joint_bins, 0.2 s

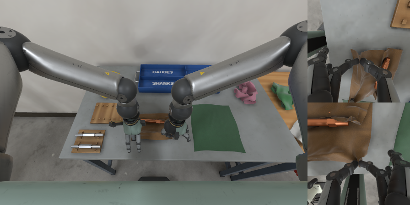R joints 99 22 -119 126 -64 -8 -80, 363 -87 68, 0 1 -100, 0 -100 -1, 0, tips 0 -10 144, 23 77 145, 0 7 145, -23 77 145. L joints 96 22 -118 123 -65 -8 7, 375 89 55, -1 0 -100, 100 -1 -1, 0, tips 0 12 144, 23 -79 145, 0 -5 143, -23 -77 145. Torso joints 812. Base. Head 0 54. Camera 128 0 668, 58 0 -81, 0 -100 0

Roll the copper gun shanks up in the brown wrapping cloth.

120 126 124 128 130 118 129 0 128 128 128 128 128 128 128 128 128 128 128 128 121 126 124 128 130 119 129 0 128 128 128 128 128 128 128 128 128 128 128 128 128 128 128 128 128 128
